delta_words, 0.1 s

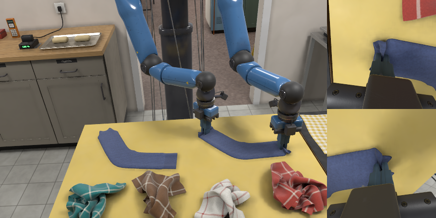R 120 733 964, 0 100 0, -63 0 77, 5. L 389 732 846, 0 100 0, -100 0 -7, 4. Base. Camera 1547, -4 54 84, 100 7 0

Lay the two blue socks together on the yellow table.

R down 2 tipaway 0 close 5 L down 2 tipaway 0 close 4 B500500500
